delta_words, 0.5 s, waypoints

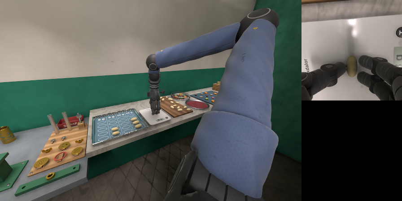R 23 362 668, 0 100 0, 33 0 -94, 19, tips 0 -21 177, 15 21 179, -15 21 178. Base. Head -56 22. Camera 406, 0 38 92, 100 0 0

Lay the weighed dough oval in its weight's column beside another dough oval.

R right 1 down 1 close 9t500504500i500494499m500496500
